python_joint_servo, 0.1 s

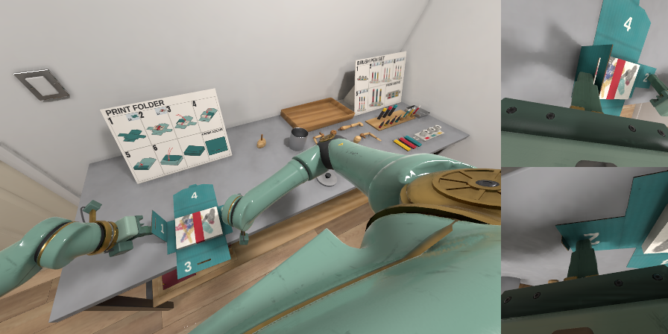R joints 62 35 -101 119 60 -115 142, 393 -169 17, 46 -23 -85, 23 96 -14, 0. L joints 72 48 -93 114 -132 57 -135, 440 113 79, 22 -43 -87, -21 -90 39, 0. Torso joints 348. Base. Camera 127 -42 581, 55 -35 -76, -54 -84 0
right.servo_j([1.076, 0.618, -1.763, 2.082, 1.049, -2.014, 2.484])
right.gripper.move(0.000)
left.servo_j([1.260, 0.838, -1.617, 1.988, -2.308, 1.004, -2.349])
left.gripper.move(0.000)
torso.move(0.348)
base.move(0.000, 0.000, 0.000)

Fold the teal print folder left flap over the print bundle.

right.servo_j([1.072, 0.618, -1.767, 2.068, 1.036, -1.991, 2.471])
left.servo_j([1.153, 0.824, -1.616, 1.903, -2.274, 0.860, -2.374])
